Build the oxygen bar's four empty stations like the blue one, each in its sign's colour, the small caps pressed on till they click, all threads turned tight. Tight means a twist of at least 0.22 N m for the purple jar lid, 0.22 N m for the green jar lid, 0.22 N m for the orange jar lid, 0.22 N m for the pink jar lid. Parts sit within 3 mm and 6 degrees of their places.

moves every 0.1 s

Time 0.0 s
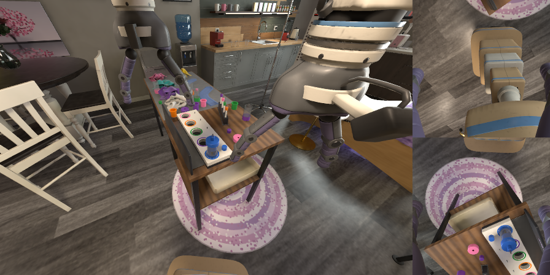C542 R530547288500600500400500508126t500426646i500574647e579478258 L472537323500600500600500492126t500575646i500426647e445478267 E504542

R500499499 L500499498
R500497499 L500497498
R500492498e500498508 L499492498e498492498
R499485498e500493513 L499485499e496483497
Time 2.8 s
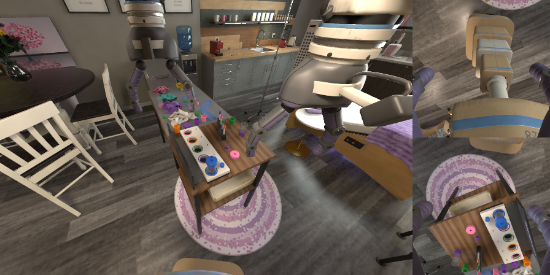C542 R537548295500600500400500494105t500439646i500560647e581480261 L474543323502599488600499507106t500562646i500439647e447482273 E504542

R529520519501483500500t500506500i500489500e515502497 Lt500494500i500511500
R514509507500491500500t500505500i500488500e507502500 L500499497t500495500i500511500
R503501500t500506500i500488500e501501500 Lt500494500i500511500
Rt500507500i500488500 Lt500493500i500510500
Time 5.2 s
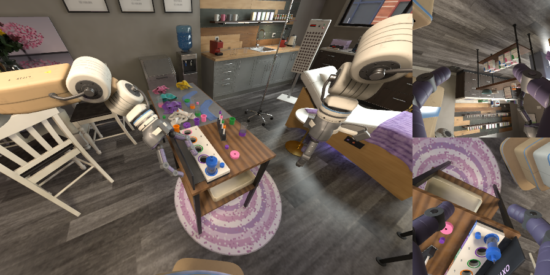C542 R578588325500600499441499419059t500462646i500537647e602501276 L486586315568569475535500594070t500544646i500457647e395529298 E504542

R533530522501480500500e507529517 L526539493492471468500
R526523517501485500500e503524514 L528539493494472466500
R517515511502490499500e500516509 L529538493497474466500
R508507505502495499500 L528536494500475468500
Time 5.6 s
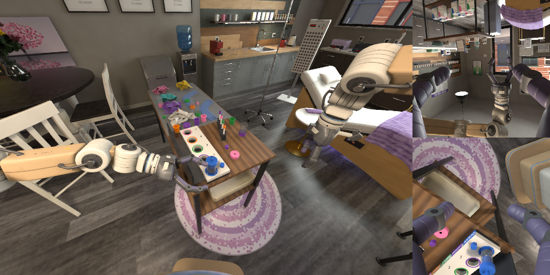C542 R588597331500600500458500409059t500462646i500537647e604510280 L498601314596529503497500600070t500544646i500457647e382561288 E504542

L525533495503476470500
L519526496504481477500
L514518496504487485500
L508508497503494492500
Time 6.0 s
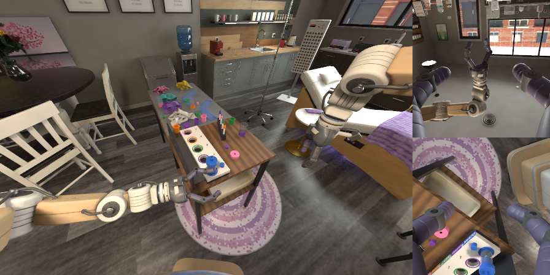C542 R588598332500600501459501409059t500462646i500537647e604511281 L505611314597502526474500597070t500544646i500457647e388585278 E504542

hold
hold
L501498498
hold
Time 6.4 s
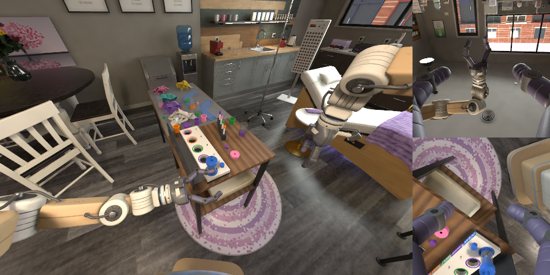C542 R588598332500600501458501409059t500462646i500537647e604511281 L506611314596500527473500596070t500544646i500457647e389587277 E504542

hold
R500498497 L501497498
L501497497
hold
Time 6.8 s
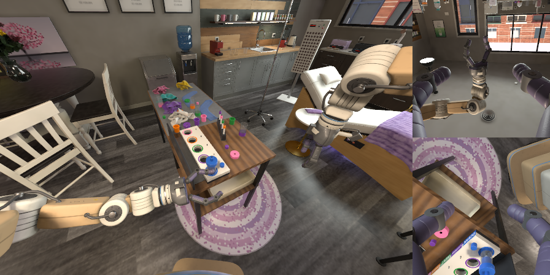C542 R588598332500600501458501409059t500462646i500537647e605511281 L506610313596500527473500596070t500544646i500457647e389587277 E504542

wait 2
E494501
E474504
E443509
E416514
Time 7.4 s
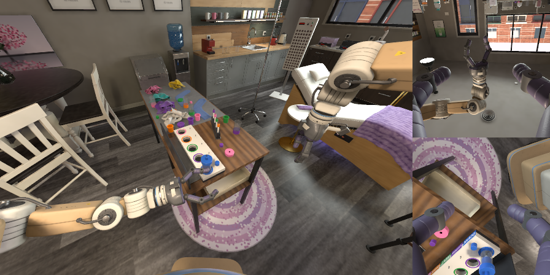C542 R583597336500600501463501407059t500462646i500537647e602511286 L502610314595500531469500595070t500544646i500457647e387587272 E502542

E406516
E420514
E449508
hold
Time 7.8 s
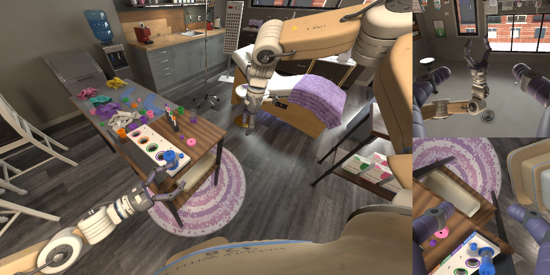C546 R538596360500600501500501400059t500462646i500537647e574509321 L470609309577500564436500577070t500544646i500457647e379586228 E480546

hold
hold
hold
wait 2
B501501502
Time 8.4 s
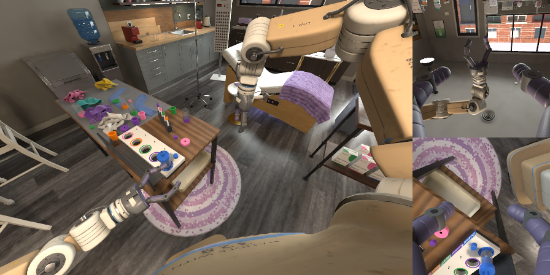C546 R533596361500600501503501400059t500462646i500537647e570509323 L468609308574500567433500574070t500544646i500457647e379586224 E478546

B503508509
B507519521
L497499499 B511531535
B514541546
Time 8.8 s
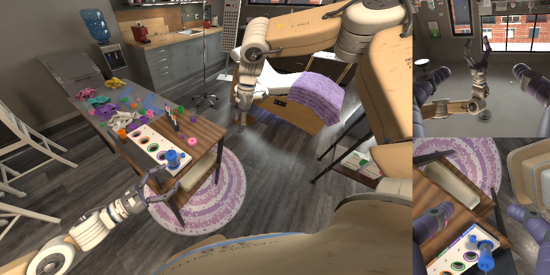C546 R532596361499600501503501400059t500462646i500537647e568509323 L466609308574500567433499574070t500544646i500457647e377586223 E478546

B517551557
B519557564
R502498498500500500500 B520561570
B521564572
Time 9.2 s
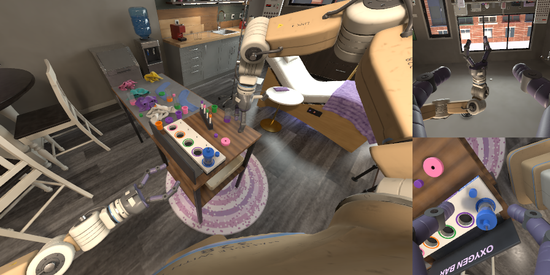C546 R533596361500600500503500400059t500462646i500537647e570509323 L467609308574500567433500574070t500544646i500457647e379586223 E478546

B520562569
B520560567
B517551558
B515544550
